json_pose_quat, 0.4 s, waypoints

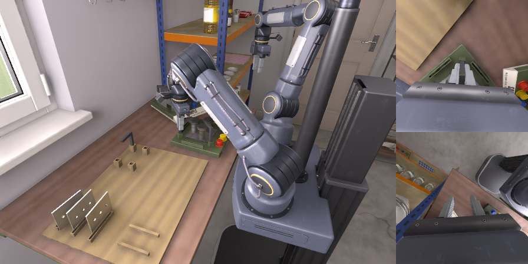R 191 -484 1113, 0 0 -100, -58 82 0, 40. L 450 -95 948, 2 1 -100, 64 -77 0, 11. Base. Camera 112 713 1482, 26 -80 -54, -95 -31 2
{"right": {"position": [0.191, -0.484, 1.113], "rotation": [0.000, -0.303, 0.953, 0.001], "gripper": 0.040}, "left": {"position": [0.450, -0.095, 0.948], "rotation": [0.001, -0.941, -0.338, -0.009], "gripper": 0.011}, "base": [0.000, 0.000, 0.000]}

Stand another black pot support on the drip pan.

{"left": {"position": [0.450, -0.095, 0.946], "gripper": 0.000}}
